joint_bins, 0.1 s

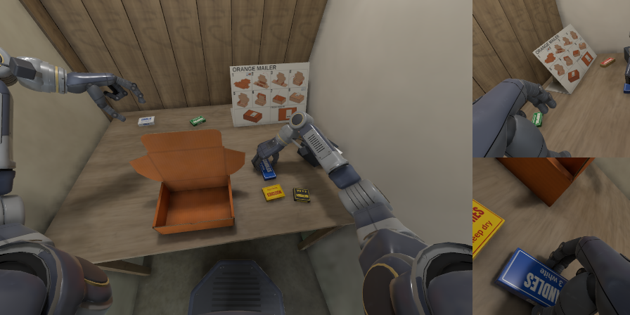R joints 28 59 -58 59 84 -92 -81, 532 -126 17, 0 0 -100, -22 98 0, 52, tips 15 12 125, 24 80 125, 6 78 126, -10 40 66, -22 39 60. L joints 62 80 -46 72 106 -88 -19, 530 319 307, 3 -43 -90, -80 53 -28, 62, tips 15 -8 124, 24 -85 126, 6 -85 126, -10 -40 66, -21 -39 59. Torso joints 498. Base. Head 0 50. Camera 111 1 575, 64 0 -77, 0 -100 0

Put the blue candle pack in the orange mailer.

128 128 128 128 128 128 128 129 128 129 128 128 128 128 128 130 128 128 128 128 128 128 128 128 128 128 128 128 128 128 165 128 128 128 128 128 128 128 128 128 128 128 128 128 128 128 128 128 128 128 128 128
